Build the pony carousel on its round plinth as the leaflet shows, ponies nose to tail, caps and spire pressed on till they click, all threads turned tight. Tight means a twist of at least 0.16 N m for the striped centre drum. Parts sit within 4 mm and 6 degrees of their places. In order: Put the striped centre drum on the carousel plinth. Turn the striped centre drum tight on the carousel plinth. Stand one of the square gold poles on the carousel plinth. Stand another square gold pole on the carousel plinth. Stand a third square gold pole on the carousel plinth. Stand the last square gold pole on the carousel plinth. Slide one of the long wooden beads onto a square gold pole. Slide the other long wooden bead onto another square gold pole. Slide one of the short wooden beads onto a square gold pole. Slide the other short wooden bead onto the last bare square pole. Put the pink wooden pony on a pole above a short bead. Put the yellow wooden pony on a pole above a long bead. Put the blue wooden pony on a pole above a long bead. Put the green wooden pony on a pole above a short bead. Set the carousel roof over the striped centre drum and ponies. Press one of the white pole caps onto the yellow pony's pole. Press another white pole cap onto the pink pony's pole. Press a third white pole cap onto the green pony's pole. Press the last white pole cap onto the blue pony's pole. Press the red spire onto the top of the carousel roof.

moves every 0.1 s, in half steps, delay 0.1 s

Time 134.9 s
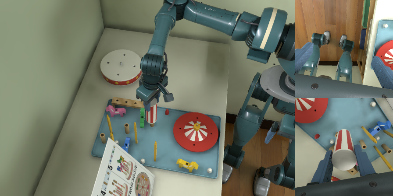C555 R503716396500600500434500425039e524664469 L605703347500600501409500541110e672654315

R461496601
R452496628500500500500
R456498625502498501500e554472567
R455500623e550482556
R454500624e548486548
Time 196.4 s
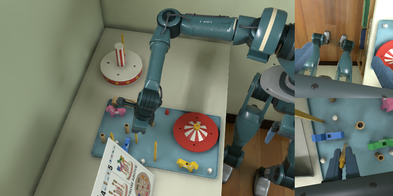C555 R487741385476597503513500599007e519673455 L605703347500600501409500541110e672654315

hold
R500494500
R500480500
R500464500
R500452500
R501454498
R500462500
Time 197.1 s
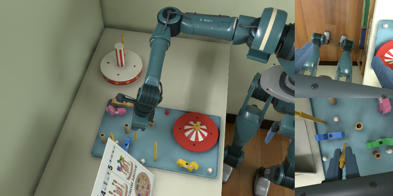C555 R487734385476597503512500599007e520671456 L605703347500600501409500541110e672654315

R500476500
R500490500
hold
hold
R494488513
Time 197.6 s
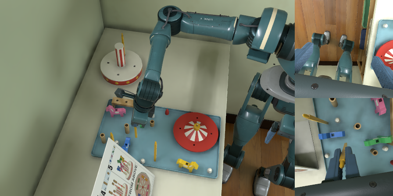C555 R487729385476597503512500599007e520671456 L605703347500600501409500541110e672654315

R488476528
R482470554500502500500
R475472573
R475482573500502500500
R479494561
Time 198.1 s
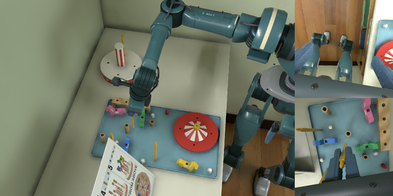C555 R483723396476597503513500599007e522667465 L605703347500600501409500541110e672654315

R480500559500502500500e519488538
R477502569
R469504590
R464506609500502500500
R460506621500504500500
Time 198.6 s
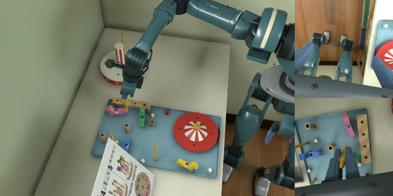C555 R476723414476597503514501599007e529662476 L605703347500600501409500541110e672654315

R458506624
R458506624500502500500e533490537
R457504626500502500500e531500533
R458504624500504500500
R458504624
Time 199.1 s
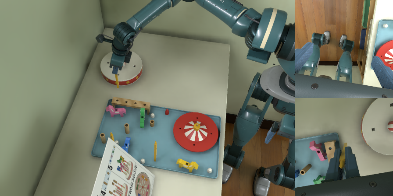C555 R465725447477597502517502599007e539658488 L605703347500600501409500541110e672654315

R459504623500502500500
R457502622499502502500
R463502607
R470504588502502501500
R481512556e488522492
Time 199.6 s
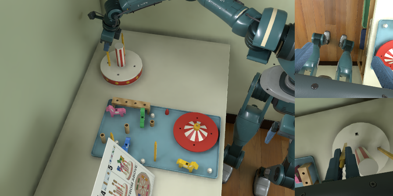C555 R454726479476597501519503598007e540659489 L605703347500600501409500541110e672654315

R490520529e492518494
R496516512
hold
R500500500
hold
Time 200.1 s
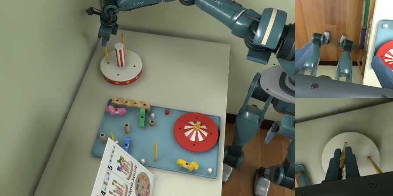C555 R451730487476597502520503598007e538662488 L605703347500600501409500541110e672654315

hold
R501504498
R501508498
R500512500
R500512500
R500510500
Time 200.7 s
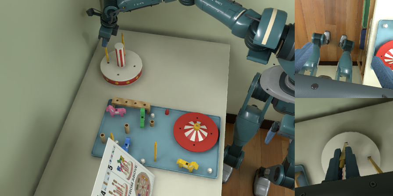C555 R451731487476597502520503598007e538663488 L605703347500600501409500541110e672654315

R500510500
R500510500
R500510500
R500510500
R500510500
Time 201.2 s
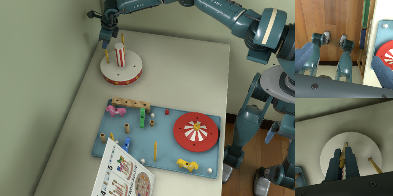C555 R451734487476597502520503598007e538663487 L605703347500600501409500541110e672654315

R500512500
R500512500
R500510500
R500510500
R500510500
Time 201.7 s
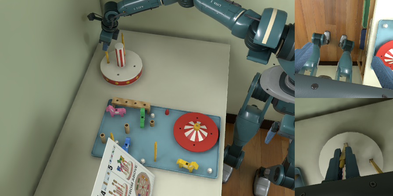C555 R451737487476597502520503598007e537664487 L605703347500600501409500541110e672654315

R500510500
R500510500
R500510500
hold
hold
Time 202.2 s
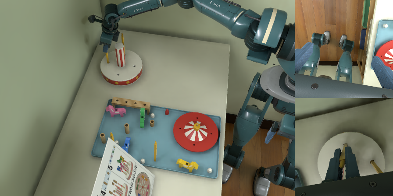C555 R451739487476597502520503598007e537665486 L605703347500600501409500541110e672654315

R500504500
hold
R500500500
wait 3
R500500500500500500513
hold
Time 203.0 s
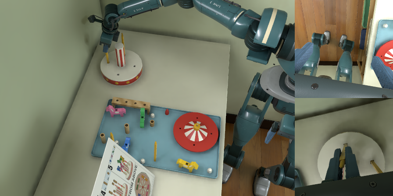C555 R451739487476597502520503598007e537665487 L605703347500600501409500541110e672654315

hold
hold
hold
R500486500
R498464499
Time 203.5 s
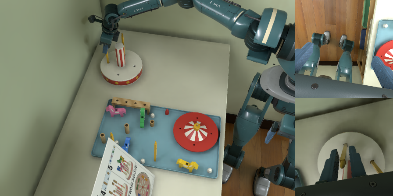C555 R451739487476597502520503598020e537665487 L605703347500600501409500541110e672654315

R501436498
R501414498498500499504
R503410495496500500500
R506422487494500499513e511486510
R514448471485498499500
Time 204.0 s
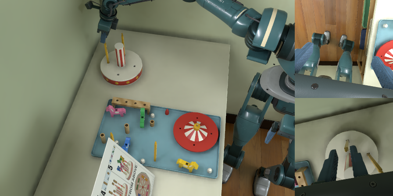C555 R452720486476597500519504598029e539659489 L605703347500600501409500541110e672654315

R525472454473494500518
R531488446469494500500
R532494444469494500518
R532498440467494499500
R533500438464494500517
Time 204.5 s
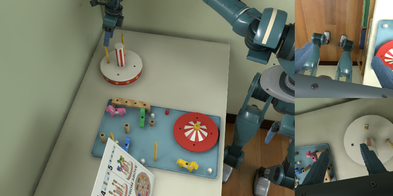C555 R459714473477594476515528595064e546660495 L605703347500600501409500541110e672654315

R541504427457496501500
R551510416449494499507
R556524405444494501500e547568528
R560536398439496501500e549590522
R562544397437496500500e552604512
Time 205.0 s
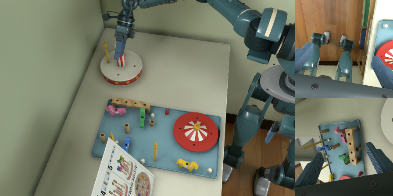C555 R472717452478575437510566575080e556670502 L605703347500600501409500541110e672654315

R561548401439496501500
R549554419450498502500
R537560440462500501500
R524562465478500500500e512544488
R512560484489500499500e496508496
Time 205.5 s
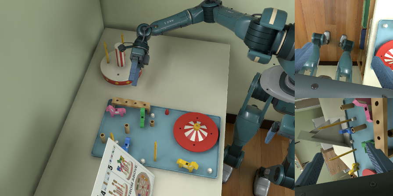C555 R484730430479539410508592538080e567696501 L605703347500600501409500541110e672654315

R504558496
R502554501
R502548501
R501540503
R499524502
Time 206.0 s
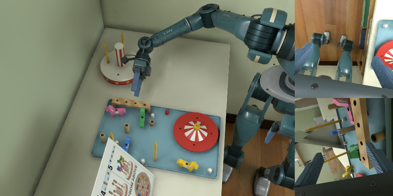C555 R485744429479536409508593535080e567701499 L605703347500600501409500541110e672654315

R500510500
hold
hold
R498510499500496500500
R497520496500494500500
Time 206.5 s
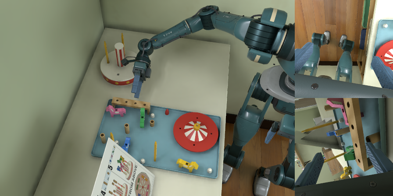C555 R485747429479536409508593535080e566702498 L605703347500600501409500541110e672654315

R496526494500494500500
R497522496
R499514497500498500500
hold
hold
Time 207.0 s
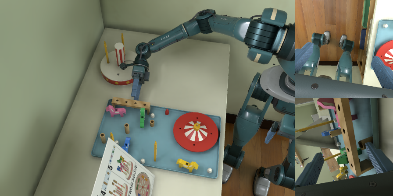C555 R485752428482536408507593535080e563705495 L605703347500600501409500541110e672654315

hold
R500502500
R499504497
R498506495
R497504492
R498500490
R499498488
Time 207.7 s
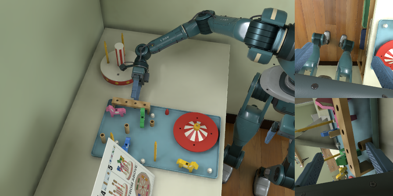C555 R484753427482536408507593535080e563706495 L605703347500600501409500541110e672654315

R499500488
R496502489
R497504492
R498504495
R499504493
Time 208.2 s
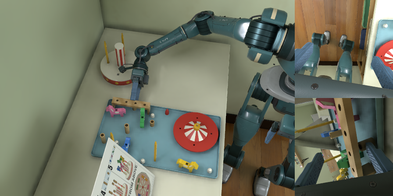C555 R484753425482536408507593535080e562706494 L605703347500600501409500541110e672654315

R498502490
R498500490
R498500490
R498500490
R498500490
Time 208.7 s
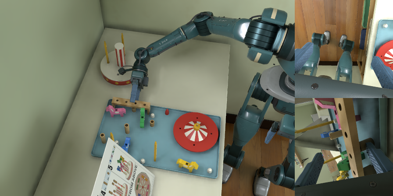C555 R483753422482536408507593535080e561706493 L605703347500600501409500541110e672654315

R498500490
R497500487
R497500487
R498500490
R498500490
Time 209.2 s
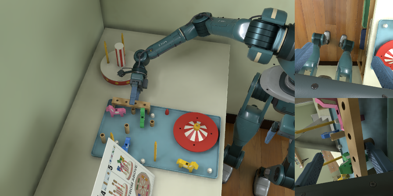C555 R483753419482536408507593535080e560706492 L605703347500600501409500541110e672654315

R496500489
R497502492
R500508496
R501510498
R500506496
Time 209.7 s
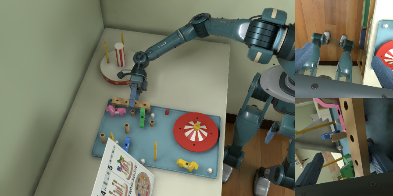C555 R482754417482536408507593535080e559707491 L605703347500600501409500541110e672654315

R499502493
R498500490
R496500489
R497500487
R499502488
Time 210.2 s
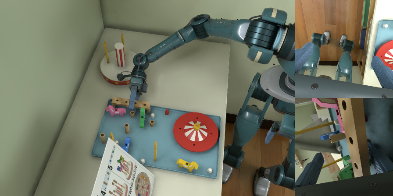C555 R482755415482536408507593535080e558708490 L605703347500600501409500541110e672654315

R498502490
R497500492
hold
hold
hold
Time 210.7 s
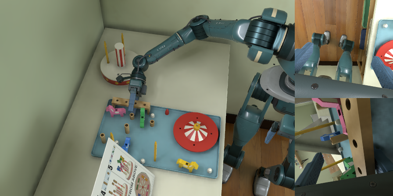C555 R481755413482536408507593535080e557708490 L605703347500600501409500541110e672654315

R502498510
R505496521
R506492528
R506490532
R505490534e514496512
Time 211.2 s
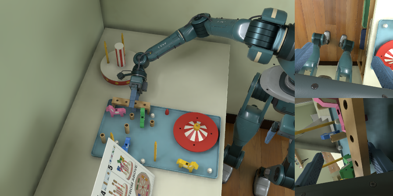C555 R482754417482536408507593536080e558707491 L605703347500600501409500541110e672654315

R507490535e514496512
R505486534e514492512
R506484532e513488513
R506478528e511486514
R505470522e510482516
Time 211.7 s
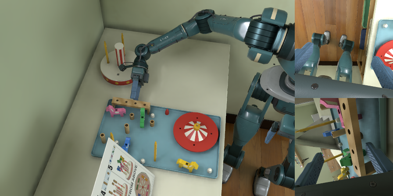C555 R484750426482536409507593536080e562705495 L605703347500600501409500541110e672654315

R501452512e507476517
R499436502e506470519
R499440497
R498454499
R500474500
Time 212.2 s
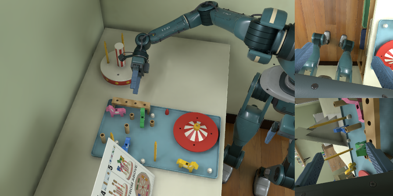C555 R485737428482536409507593536080e564698499 L605703347500600501409500541110e672654315

hold
hold
hold
R498484499500498500495
R499468497503498499481
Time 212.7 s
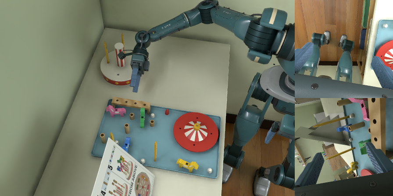C555 R485734428483536408507593536080e564696500 L605703347500600501409500541110e672654315

R504470493504496500500
R504482491504494500478
R503490490503494499500
R504494488505494498480
R506496487507492499500
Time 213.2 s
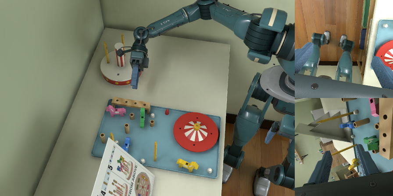C555 R485729426487540409506592539042e563691501 L605703347500600501409500541110e672654315

R509494482509488500488
R514492467516478499500
R521490448525466499500e445460480
R529488427537450503500e416446458
R538484410548436506500e398434436
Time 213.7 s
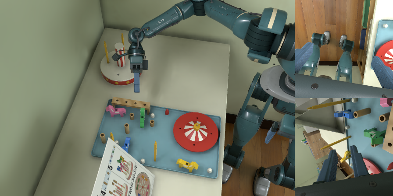C555 R489726417505554416496584554026e554684499 L605703347500600501409500541110e672654315

R542482398554430513500e392440413
R538480396552428521500e400454397
R533478398547426530500e410468384
R531476397545426536500
R527474395539426542500
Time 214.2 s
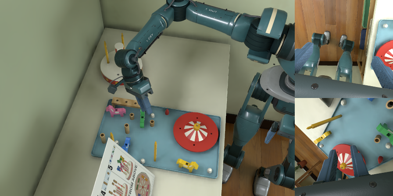C555 R500721391531589465440546565026e528670475 L605703347500600501409500541110e672654315

R523474395531428545500
R519476407523436543500
R513482424516448535500
R510498449508466524500
R504512473503482513500
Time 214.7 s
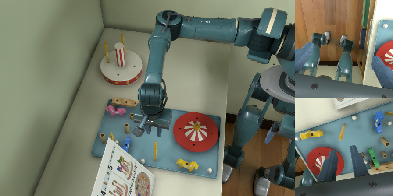C555 R505715367504600499403504525026e517665443 L605703347500600501409500541110e672654315

R502514492
hold
R500502500
hold
R500504500500502500500
R503522504499516502500
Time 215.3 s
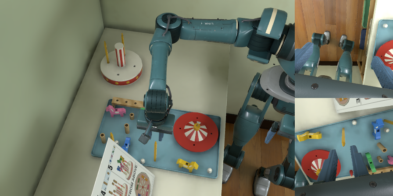C555 R506718365500600500402500521026e517665439 L605703347500600501409500541110e672654315

R506542505499528502500
R506562505500522500500
R503572504
R499570502
R500560500e497506492
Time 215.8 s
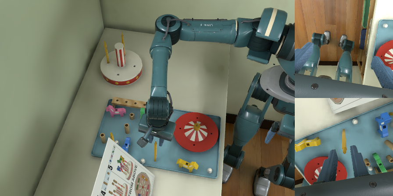C555 R506730366500600500406500535026e517668440 L605703347500600501409500541110e672654315

R500546500
R500530500
R500516500
hold
R500500500
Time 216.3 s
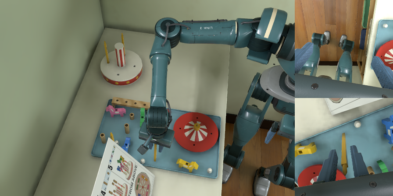C555 R506741366500600500406500535026e516669438 L605703347500600501409500541110e672654315

hold
R500500500500500500475
hold
hold
hold
hold
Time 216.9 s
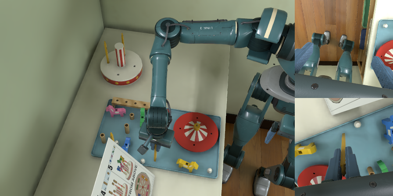C555 R506741366500600500406500535008e516669438 L605703347500600501409500541110e672654315

hold
R500496500
R500486500
R500474500
R500460500
R500452500
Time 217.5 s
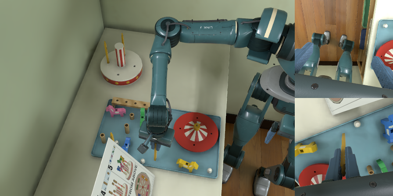C555 R506738366500600500406500534007e516669439 L605703347500600501409500541110e672654315

R500456500
R500466500
R500482500
hold
hold
